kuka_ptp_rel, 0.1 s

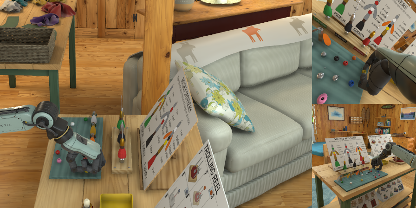R joints 29 13 90 6 -66 -9, 611 -251 892, 0 0 -100, 94 -35 0, 4, tips 22 38 128, 24 70 130, 8 52 86, -13 48 76. Torso joints 755. Camera 200 -1578 1865, 39 80 -45, 91 -42 5

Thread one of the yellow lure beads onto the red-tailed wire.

PTP_REL {A1 -0.42, A2 1.05, A3 0.81, A4 -0.34, A5 -1.82, A6 0.61}
GRIP(0.0)
SET_middle({middle_x 0.0, middle_y 0.0, middle_z -1.1})
SET_ring({ring_x 0.0, ring_y 1.0, ring_z -0.1})
